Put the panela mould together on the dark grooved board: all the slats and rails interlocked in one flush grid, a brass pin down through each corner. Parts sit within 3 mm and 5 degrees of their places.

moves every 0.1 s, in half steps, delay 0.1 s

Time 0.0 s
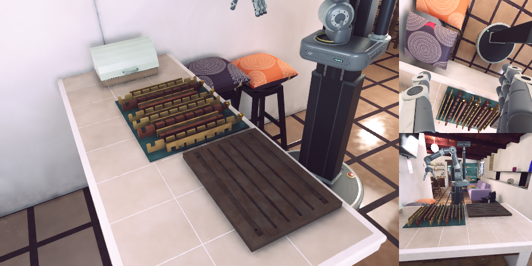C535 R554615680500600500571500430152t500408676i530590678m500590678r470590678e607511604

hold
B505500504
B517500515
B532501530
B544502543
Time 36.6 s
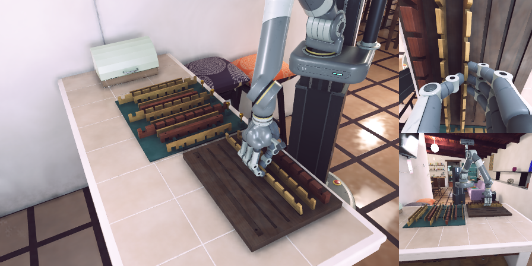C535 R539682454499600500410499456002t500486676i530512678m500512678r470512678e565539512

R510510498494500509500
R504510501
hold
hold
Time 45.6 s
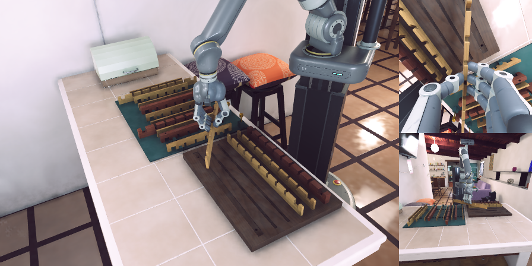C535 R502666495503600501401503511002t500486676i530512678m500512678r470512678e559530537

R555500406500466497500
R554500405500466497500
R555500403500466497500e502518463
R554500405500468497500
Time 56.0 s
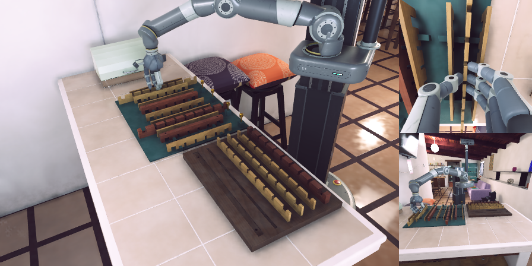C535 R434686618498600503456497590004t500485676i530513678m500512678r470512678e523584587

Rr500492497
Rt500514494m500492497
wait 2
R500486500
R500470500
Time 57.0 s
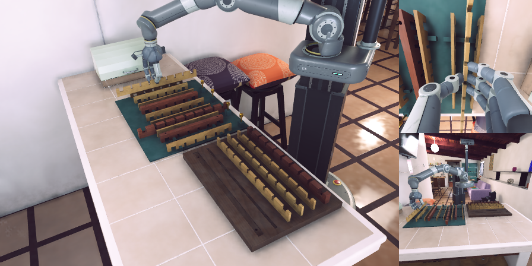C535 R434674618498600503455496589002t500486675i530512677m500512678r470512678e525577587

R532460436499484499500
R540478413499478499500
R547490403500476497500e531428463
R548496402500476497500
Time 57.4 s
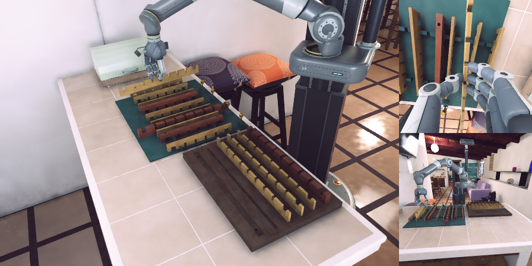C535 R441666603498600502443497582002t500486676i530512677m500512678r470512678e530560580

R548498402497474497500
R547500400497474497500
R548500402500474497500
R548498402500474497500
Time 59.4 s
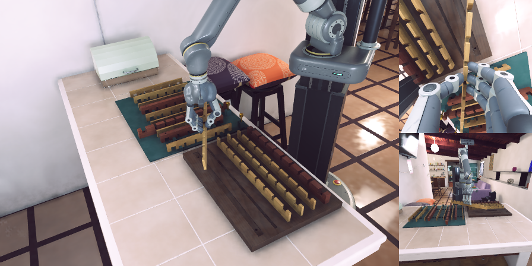C535 R495666494505600501400505500002t500486675i530512677m500512678r470512678e553534539

R548500402500474497500e505512460
R548500402500476500500e507514456
R547498400500474500500
R548500402500474497500
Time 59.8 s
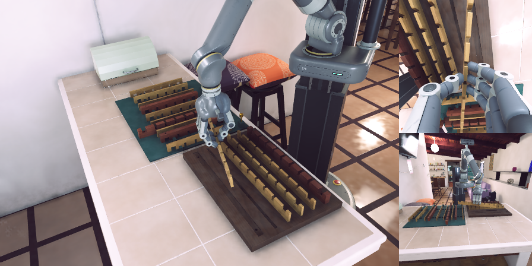C535 R505666472505600502402506480002t500486675i530512677m500512678r470512678e555536529

R548502402500476497500
R546508405500476500500
R541524417500478500500
R532542436499484499500
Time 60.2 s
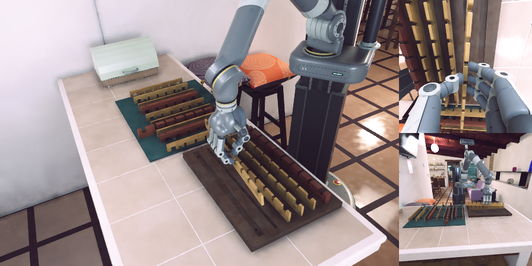C535 R515668451506600504408507462002t500486675i530512677m500512678r470512678e556542518

R517550463499490499500
R505548486
R503530497
R500512500
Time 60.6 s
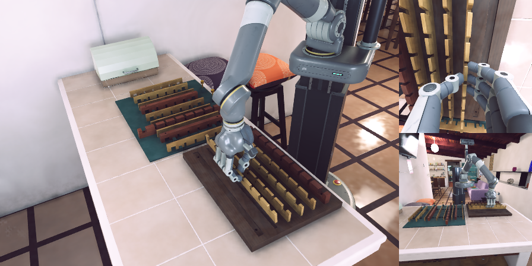C535 R519678444507600505411508456002t500486675i530512677m500512678r470512678e555550510

hold
hold
hold
hold
R500510500
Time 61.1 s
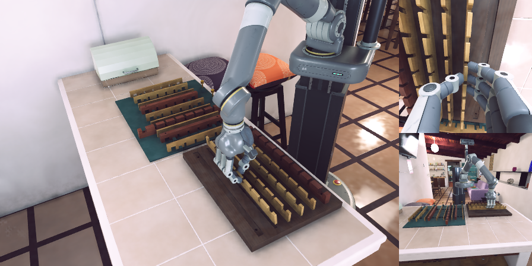C535 R519679444506600504410508456002t500486675i530512677m500512678r470512678e555551509

R499520499501498501500
R499520499
R499512499i500494498m500491496r500491496
R496506499
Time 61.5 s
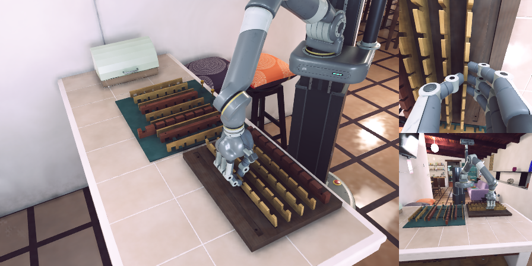C535 R519682444506600505411507455002t500486675i530512677m500512678r470512678e554553508

R494506497
R499506499496500507500
R506504500493500513500
R513504501492500517500t500512495
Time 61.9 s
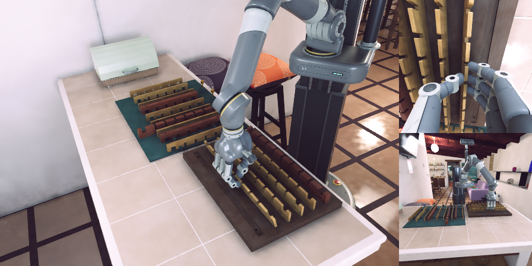C535 R518683443504600503411505455002t500486675i530513678m500512678r470512678e554552508

R513506498492500517500e520476503
R511510500e510488504
R504508501497500503500e501498501
hold
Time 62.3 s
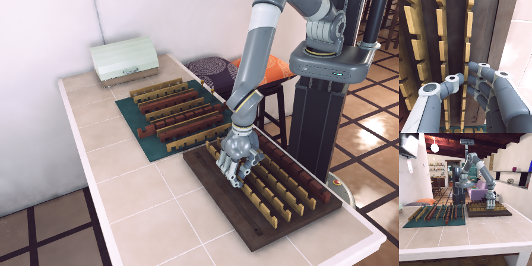C535 R520684443494600498411494455002t500486675i530513678m500512678r470512678e558548509

hold
hold
R503506500t500506498i500497499m500495498r500495498
Rt500499500i500499500m500499500r500499500
Rt500498500i500502500m500502500r500502500
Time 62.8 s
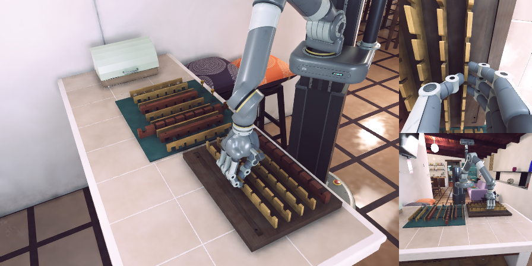C535 R520684443493600497411493455002t500486675i530513678m500512678r470512678e558547509

Rt500498500i500503500m500503500r500503500
R500502500t500497500i500504500m500504500r500504500
Rt500496500i500505500m500505500r500505500
Rt500496500
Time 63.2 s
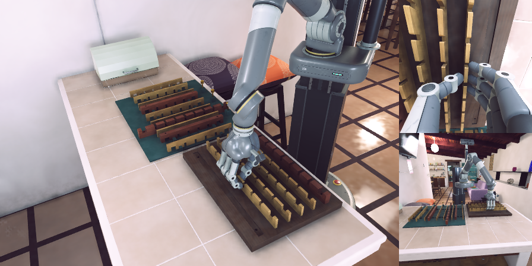C535 R520684443494600497411493455008t500483676i530515678m500515678r470514678e558548509

Rr500503500
Rr500502500
Rm500501500
R500494500
R500482500
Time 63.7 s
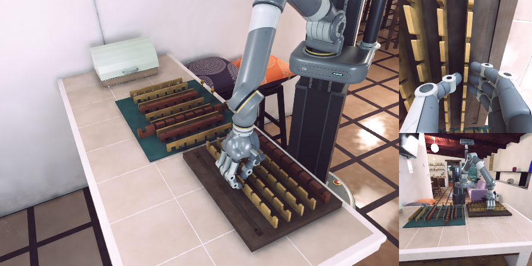C535 R520684443494600497411493455015t500479676i530519678m500519678r470519678e558548509

R499472504500502500500t500496500i500503500m500503500r500503500
R495464514500506500500
R486468531501512499500
R474480553501522499500
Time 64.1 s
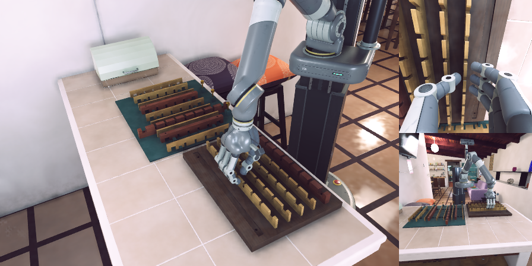C535 R519679445493600498410493457020t500477676i530521678m500521678r470521678e559544511

R465492570499532499500
R460498578499536499500
R461500582501536499500
R461500582501536499500
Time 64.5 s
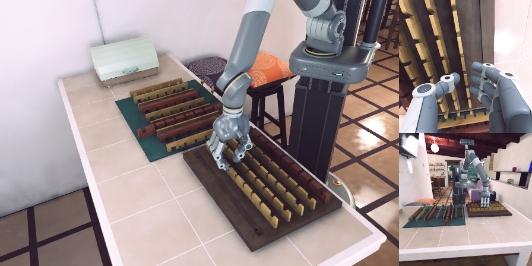C535 R512676459494600498403494478022t500476676i530522678m500522678r470522678e559539518

R460500581500536500500
R460500581500536500500
R460500581501536499500
R461500582501536499500
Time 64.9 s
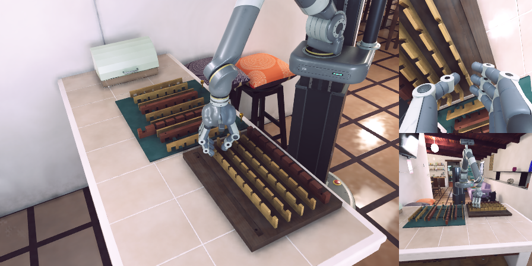C535 R504676477494600500400494505022t500475676i530522678m500522678r470522678e557536525

R460498581500536500500
R460500581500536500500
R460500581500536500500
R460500581500536500500e483500534
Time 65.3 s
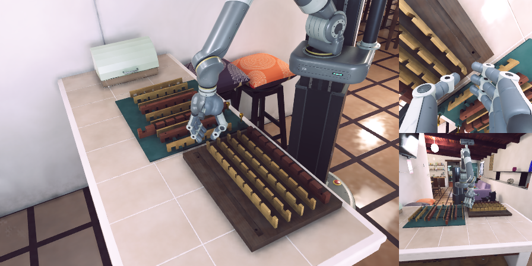C535 R495676495495600502406495533022t500475676i530522678m500522678r470522678e555535531

R461500582500536500500
R460500584501536499500
R460500581501536499500
R461500580500536500500
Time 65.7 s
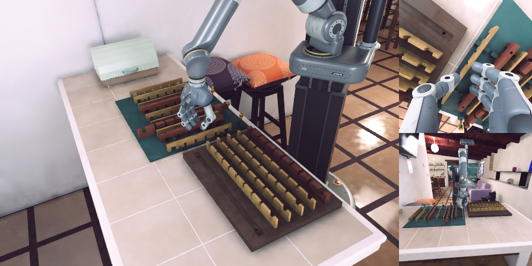C535 R486676513496600503418495557022t500475676i530522678m500522678r470522678e551535538

R460500581499536501500
R460500584500536500500
R461502580500534500500
R464504574500534500500
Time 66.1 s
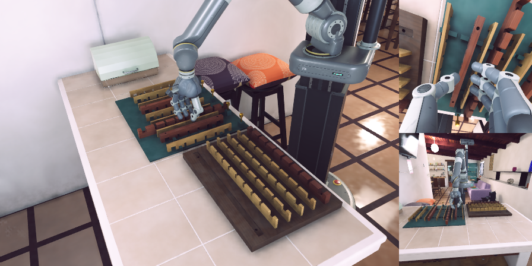C535 R476676533498600503440496580022t500475676i530522678m500522678r470522678e546538545

R471508561500528500500
R481518543500518500500
R489520523500510500500
R494514509
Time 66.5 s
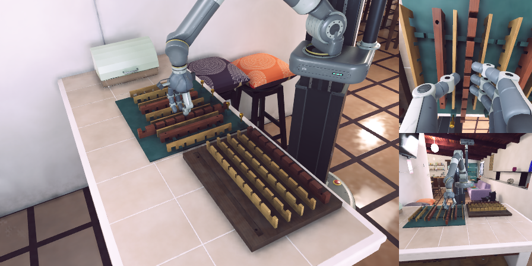C535 R471678544499600503454497589023t500475676i530522678m500522678r470522678e543541548

hold
R501500499
hold
hold
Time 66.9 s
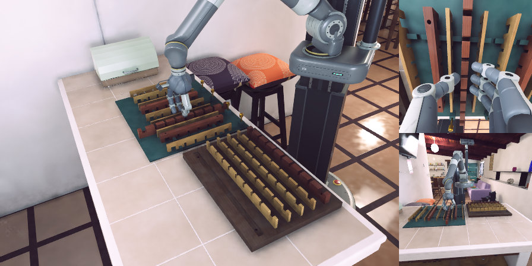C535 R470680546499600503456497590023t500475676i530522678m500522678r470522678e542542548

hold
R500518500
R500532497
R499532499500498503500e487514504
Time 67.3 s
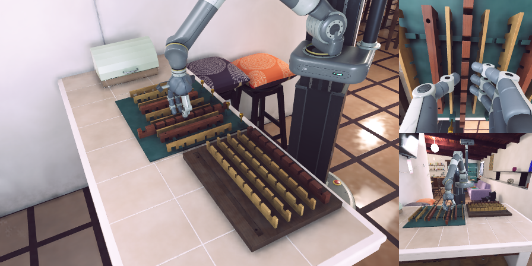C535 R470683546499600503456497590023t500475676i530522678m500522678r470522678e541543548

R499520499
R501508501500500500500
R501502499
hold
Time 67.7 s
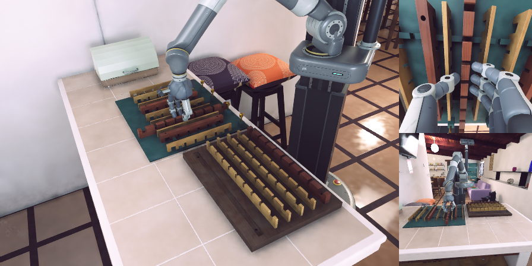C535 R470686545498600503455496589022t500476676i530522678m500522678r470522678e539545549

Rt500504500i500496500m500496500r500496500
Ri500495500m500495500r500495500
Rt500504500m500495500r500495500
Rt500504500i500495500m500495500r500495500
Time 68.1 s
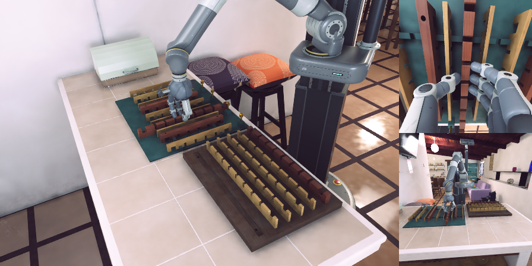C535 R470686545498600503456496589017t500478676i530519678m500518678r470518678e539546549

Rt500499500i500499500m500499500r500495500
Rt500505498i500498499m500498499r500498499
Rt500510496i500496498m500496498r500496498
Rt500515494i500493497m500493497r500494497
R500498500
R500488500
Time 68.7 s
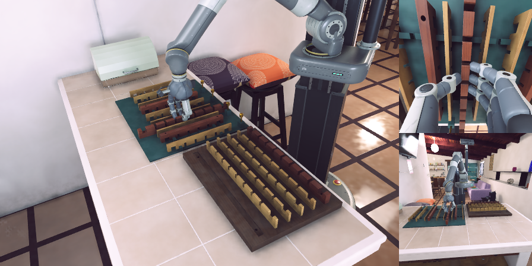C535 R470686545498600503456496589013t500480675i530517678m500516678r470516678e539546549

R500472500
R500448500r500493497
R503430497
R507428484500494500500
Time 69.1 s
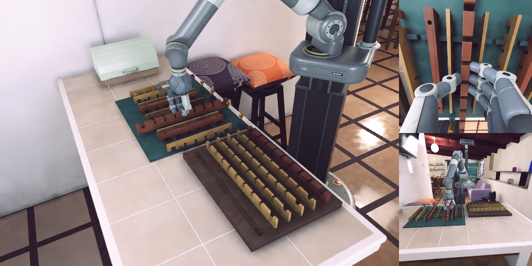C535 R470678545498600503456496590013t500480675i530517678m500516678r470516678e542542549

R512438467500486500500
R519458443499476499500
R527476423500468497500
R530490415500464497500
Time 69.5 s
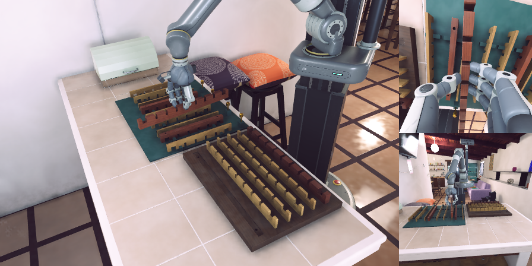C535 R473667536498600502444497583013t500480675i530517678m500516678r470516678e549535548

R530496412499464499500
R531498413499464499500e507498482
R530500415499462499500
R530500415499464499500
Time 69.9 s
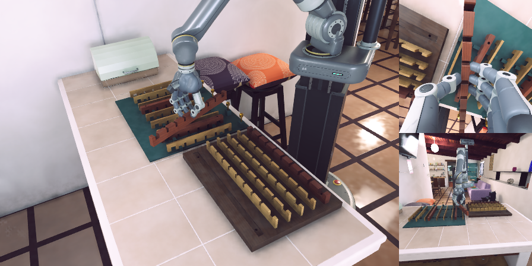C535 R480666517498600501423498564013t500480675i530517678m500516678r470516678e552533542

R530498412499464499500
R530498412500464497500
R530500415500464497500
R531500413499464499500
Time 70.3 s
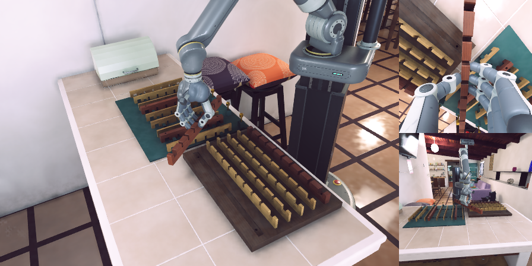C535 R487666497500600501408499540013t500480675i530517678m500516678r470516678e553534536

R531498413499464499500
R531498413499464499500
R530498415500464500500
R530500415501464499500
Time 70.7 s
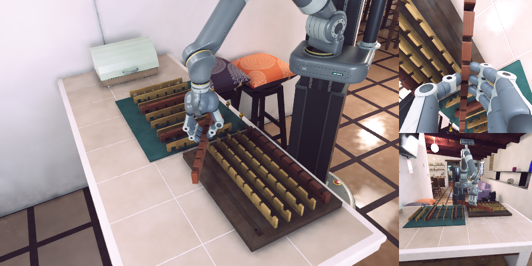C535 R494666478500600500401500513013t500480675i530517678m500516678r470516678e554537529

R531498413500464497500
R530500412499462499500e495526468
R530500415500464500500e497528466
R531502413500464500500
